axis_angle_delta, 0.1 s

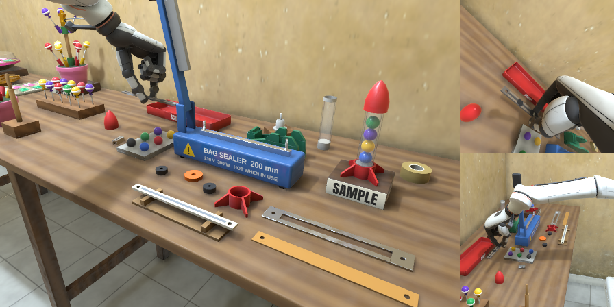R 716 40 111, -5 -22 -98, 99 -15 -2, 0, tips 22 52 177, 23 83 178, 9 62 93, -13 58 84, -29 55 77. Base. Camera 59 -600 344, 79 45 -42, 49 -87 0

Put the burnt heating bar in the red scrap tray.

position: 5.4 -0.2 -1.1; rotation: 0.13 -0.99 -0.05 0.9; thumb: 0.2 1.6 -0.5; index: 0.2 -1.4 -0.4; middle: 0.0 0.0 0.0; ring: 0.0 0.0 -0.1; little: 0.1 0.0 0.0
base: 0.0 0.0 0.0
